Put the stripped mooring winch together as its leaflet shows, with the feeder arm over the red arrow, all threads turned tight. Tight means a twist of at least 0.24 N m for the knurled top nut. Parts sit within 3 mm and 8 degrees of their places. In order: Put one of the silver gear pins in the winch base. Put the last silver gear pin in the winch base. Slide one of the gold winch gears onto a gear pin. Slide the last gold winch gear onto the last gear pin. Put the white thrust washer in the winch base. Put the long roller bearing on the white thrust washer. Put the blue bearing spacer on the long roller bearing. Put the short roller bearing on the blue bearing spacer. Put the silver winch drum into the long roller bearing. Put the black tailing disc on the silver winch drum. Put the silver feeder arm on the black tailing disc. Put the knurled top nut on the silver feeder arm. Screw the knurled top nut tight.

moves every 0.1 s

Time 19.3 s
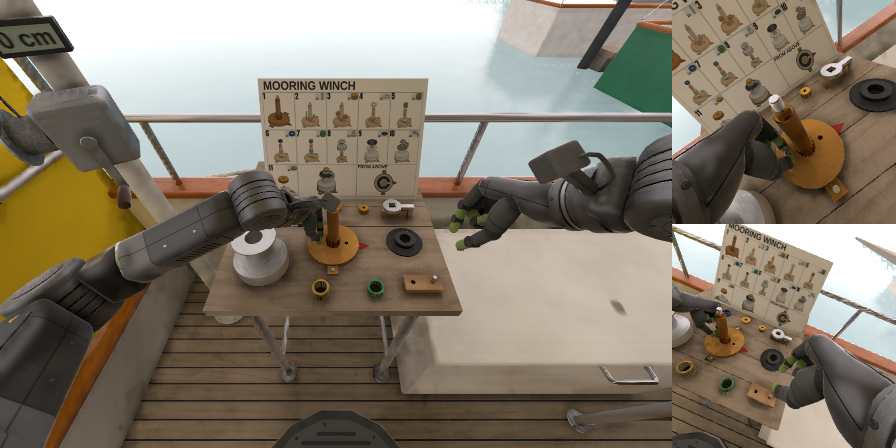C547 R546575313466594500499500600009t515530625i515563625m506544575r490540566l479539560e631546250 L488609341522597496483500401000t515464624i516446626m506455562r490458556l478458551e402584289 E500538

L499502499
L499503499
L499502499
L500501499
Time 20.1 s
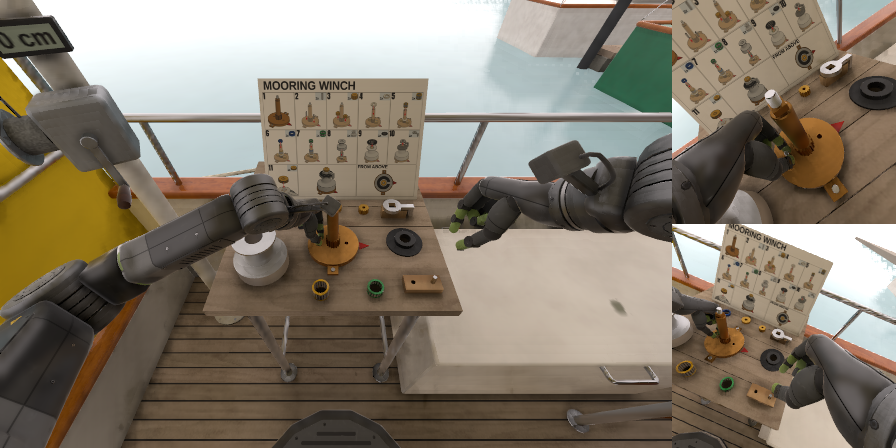C547 R546575313466594500499500600009t515530625i515563625m506544575r490540566l479539560e631546250 L488610341522597496483500401000t515464624i516446626m506455562r490458556l478458551e402585289 E500538

R500505499500500499500 L499500499t500497499i500503499
R502513500500500498500 Lt500501500i500499500
R504527501500500496500 Lt500501500i500499500
R506539501500500495500 Lt500502500i500498500
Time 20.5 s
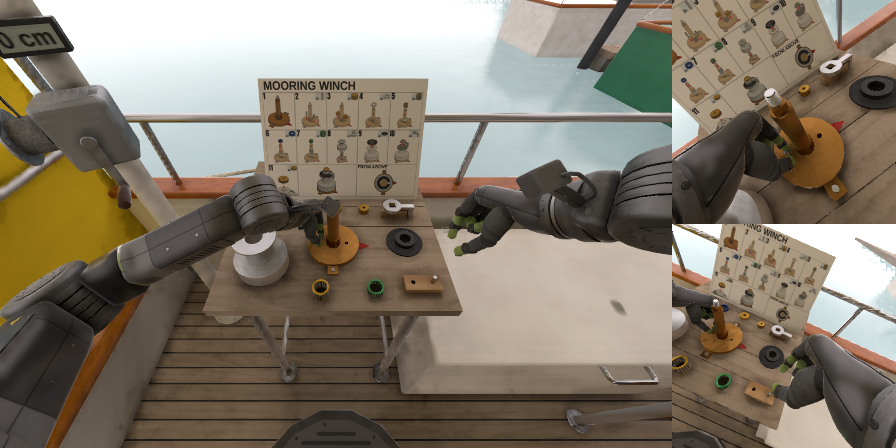C547 R548581313469595500499500600009t515530625i515563625m506544575r490540566l479539560e631547250 L488611341522597496483500401001t515465624i516444626m506455562r490458556l478458551e402585289 E500538

R506545501500500494500 Lt500502500
R506543501501500494500 L498499499t500506500i499493499m500500502r500501501l500501501
R504533500501500495500 L493497500t500510500i499488499r501503503l500500503
R503519500500500497500 L487495502t500514500i499484500m500501507r500501506l500501504
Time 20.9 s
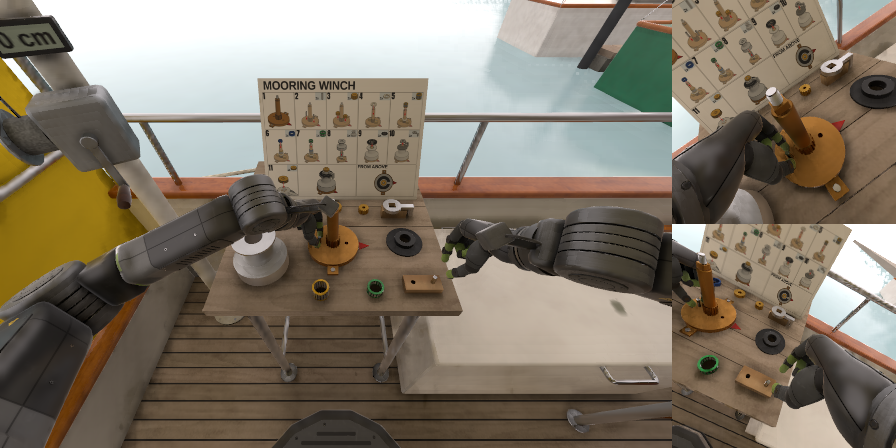C547 R550598314476597500499500600009t515530625i515563625m506544575r490540566l479539560e631552250 L487611340522598496483500401006t515469624i516441625m507455563r490458556l478458551e401585288 E500538

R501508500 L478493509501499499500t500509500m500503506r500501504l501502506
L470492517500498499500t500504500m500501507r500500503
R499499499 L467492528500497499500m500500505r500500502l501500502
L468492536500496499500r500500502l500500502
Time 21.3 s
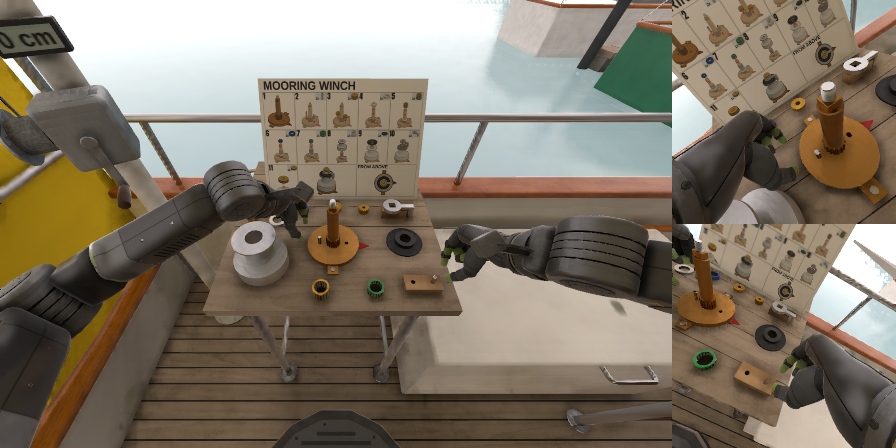C547 R551602314477597500499500600009t515530625i515563625m506544575r490540566l479539560e631553250 L476608348523597497485500401023t515480624i515427626m507457572r490460562l478460558e396583286 E500538

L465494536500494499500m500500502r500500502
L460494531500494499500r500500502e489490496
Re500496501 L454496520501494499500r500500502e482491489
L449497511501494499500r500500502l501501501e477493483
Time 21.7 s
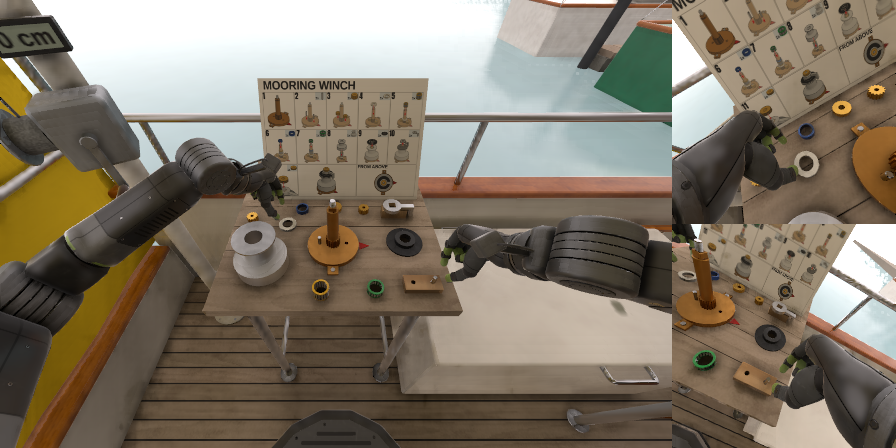C547 R551602314477597499499500600009t515530625i515563625m506544575r490540566l479539560e631552250 L462606360524597498492500400023t515480624i515426626m507457574r490460564l478460559e391579283 E500538

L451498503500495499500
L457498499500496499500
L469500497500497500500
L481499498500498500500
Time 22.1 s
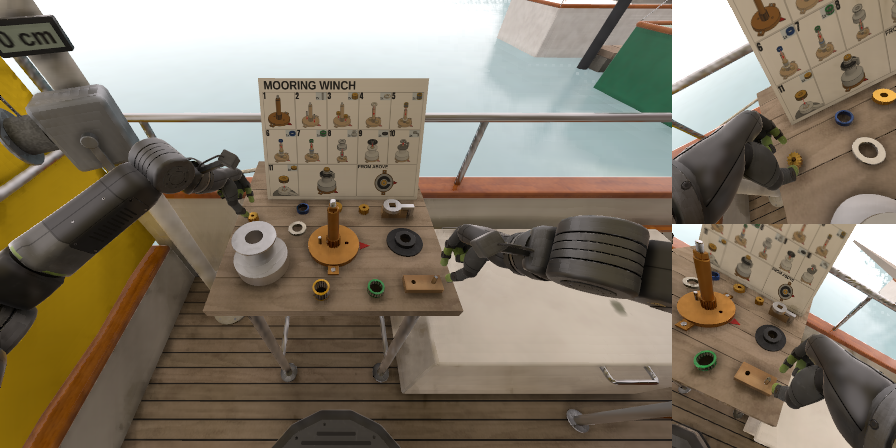C547 R551602314477597500499500600009t515530625i515563625m506544575r490540566l479539560e632552250 L442606362526597500500500400023t515480624i515426626m507457574r490460566l479461560e383577276 E500538

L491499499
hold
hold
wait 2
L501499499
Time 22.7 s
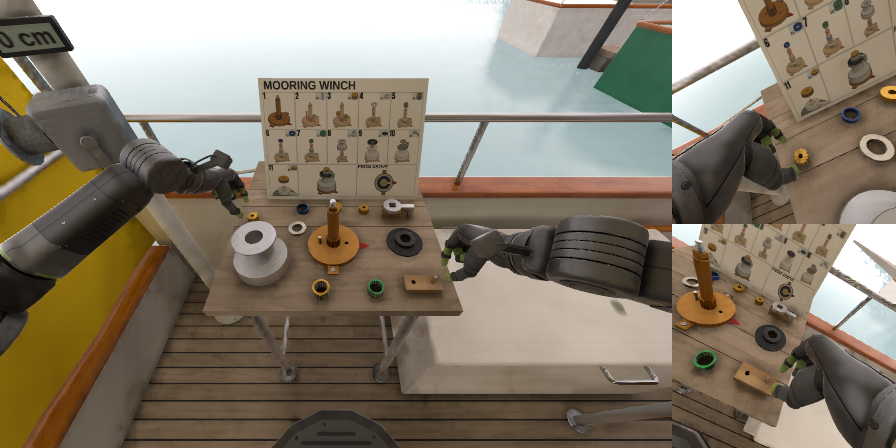C547 R551602314477597500499500600009t515530625i515563625m506544575r490540566l479539560e632552250 L439606362526597500500500400023t515480624i515426626m507457574r490460566l479461560e382577275 E500538

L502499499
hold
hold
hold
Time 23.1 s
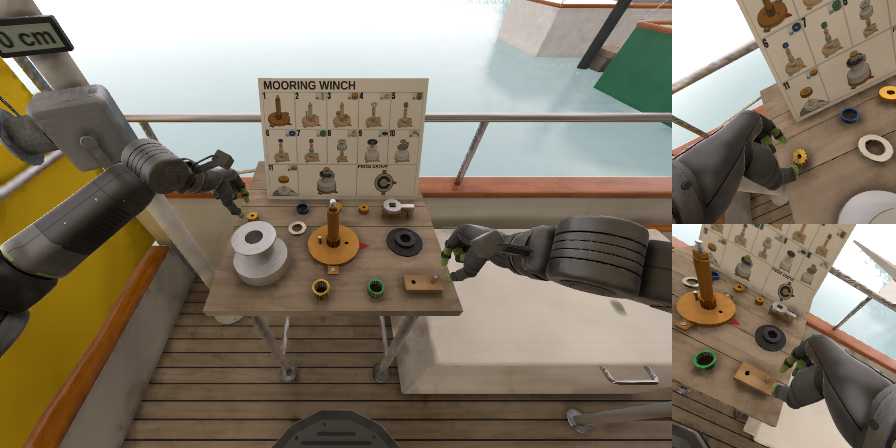C547 R551602314477597500499500600009t515530625i515563625m506544575r490540566l479539560e632552250 L440606362526597500500500400023t515480624i515426626m507457574r490460566l479461560e382577275 E500538

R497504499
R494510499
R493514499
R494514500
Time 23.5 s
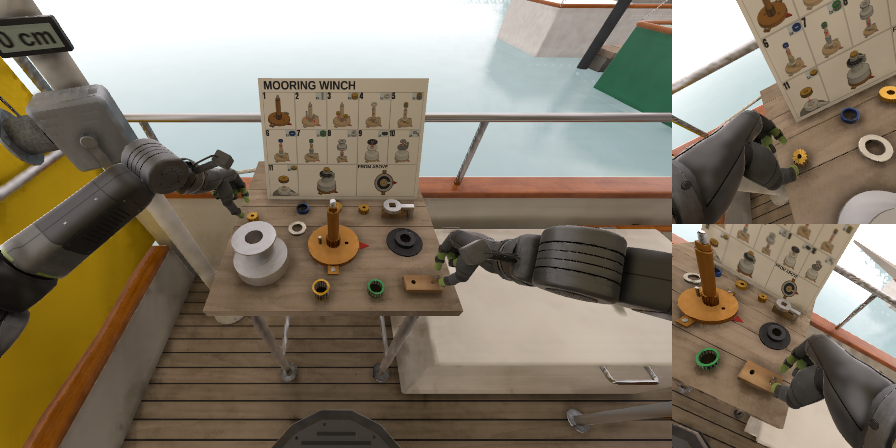C547 R549606314477597499499500600009t515530625i515563625m506544575r490540566l479539560e631553252 L440606362526597500500500400023t515480624i515426626m507457574r490460566l479461560e382577275 E500538

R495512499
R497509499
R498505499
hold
